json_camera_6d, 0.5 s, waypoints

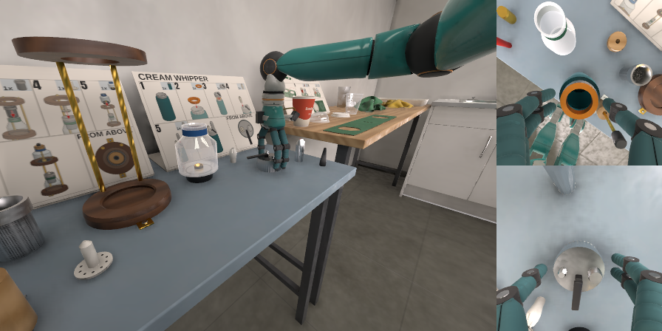R 63 -25 553, -1 93 38, 38 35 -85, 95, tips 0 -57 145, 12 55 147, -12 55 147. L -327 16 50, -12 91 40, 20 -37 90, 69, tips 0 44 145, 12 -43 146, -12 -42 147. Base. Head -52 22. Camera 221, 0 -92 -38
{"right": {"position": [0.063, -0.025, 0.553], "rotation": [0.923, -0.141, 0.358, 0.385, 0.352, -0.853], "gripper": 0.095, "thumb": [0.000, -0.057, 0.145], "index": [0.012, 0.055, 0.147], "middle": [-0.012, 0.055, 0.147]}, "left": {"position": [-0.327, 0.016, 0.050], "rotation": [-0.972, -0.187, 0.141, 0.204, -0.374, 0.905], "gripper": 0.069, "thumb": [0.000, 0.044, 0.145], "index": [0.012, -0.043, 0.146], "middle": [-0.012, -0.042, 0.147]}, "base": [0.000, 0.000, 0.000], "head": [-0.901, 0.392]}

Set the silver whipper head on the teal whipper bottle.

{"right": {"position": [0.063, -0.023, 0.554], "rotation": [0.923, -0.140, 0.358, 0.385, 0.353, -0.853], "gripper": 0.069, "thumb": [0.000, -0.044, 0.145], "index": [0.012, 0.041, 0.147], "middle": [-0.012, 0.041, 0.147]}, "left": {"position": [-0.327, 0.016, 0.050], "rotation": [-0.972, -0.187, 0.141, 0.203, -0.374, 0.905], "gripper": 0.070, "thumb": [0.000, 0.044, 0.145], "index": [0.012, -0.044, 0.147], "middle": [-0.012, -0.044, 0.147]}, "base": [0.000, 0.000, 0.000], "head": [-0.899, 0.392]}
